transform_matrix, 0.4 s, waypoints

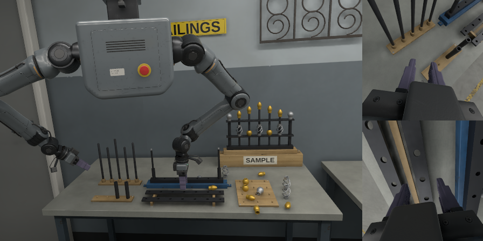R 166 -197 830, 0 0 -100, 97 -25 0, 56. L 276 288 938, 32 -64 -70, -89 -45 0, 29. Base. Camera -1088 -66 1468, 97 -11 -24, -12 -99 -6
right matrix: 0.246 0.969 0.002 0.166 0.969 -0.246 0.001 -0.197 0.002 0.001 -1.000 0.830; gripper: 0.056
left matrix: 0.316 -0.892 0.322 0.276 -0.625 -0.451 -0.637 0.288 0.714 0.000 -0.701 0.938; gripper: 0.029
base: 0.000 0.000 0.000

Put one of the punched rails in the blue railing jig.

right matrix: 0.246 0.969 0.003 0.167 0.969 -0.246 0.002 -0.196 0.003 0.002 -1.000 0.786
left matrix: 0.316 -0.892 0.322 0.276 -0.625 -0.451 -0.637 0.288 0.714 0.000 -0.701 0.937
